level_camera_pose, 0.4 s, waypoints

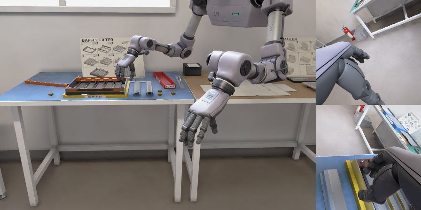R -172 365 1416, 0 100 -1, -70 -1 -72, 38, tips 15 18 125, 23 71 125, 5 73 125, -13 72 122, -33 72 109. L 125 340 680, 0 100 0, 84 0 54, 96, tips 15 12 123, 26 -105 124, 5 -106 125, -16 -106 122, -40 -102 103. Base. Camera 1225, 0 34 94, 100 -1 0
R457591604500600499430499428038t500500500i500500500m500500500r500500500l500500500 L531585420500600500584500554096t500500500i500500500m500500500r500500500l500500500 B500500500

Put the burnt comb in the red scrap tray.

R440591596500600500465500406031t500504500m500498500
